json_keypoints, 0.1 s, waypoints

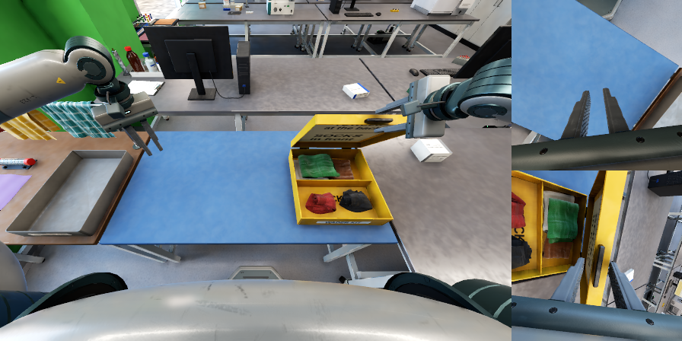R 559 -388 448, 66 0 -75, 75 0 66, 46. L 508 333 377, 0 0 -100, -61 79 0, 24. Base. Head 0 54. Camera 128 0 788, 58 0 -81, 0 -100 0
{"right": {"points": [479.7, -387.3, 538.0, 533.8, -387.8, 425.8, 583.7, -387.7, 469.5]}, "left": {"points": [507.5, 332.5, 497.2, 494.3, 350.1, 377.2, 521.2, 315.3, 377.2]}, "base": [0.0, 0.0, 0.000], "head": [0.000, 0.949]}

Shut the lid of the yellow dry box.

{"right": {"points": [480.9, -387.6, 537.8, 524.5, -388.1, 416.5, 595.4, -387.9, 478.6]}, "left": {"points": [507.1, 333.1, 497.1, 493.9, 350.6, 377.1, 520.8, 315.9, 377.1]}, "base": [0.1, 0.3, 0.000], "head": [0.010, 0.947]}
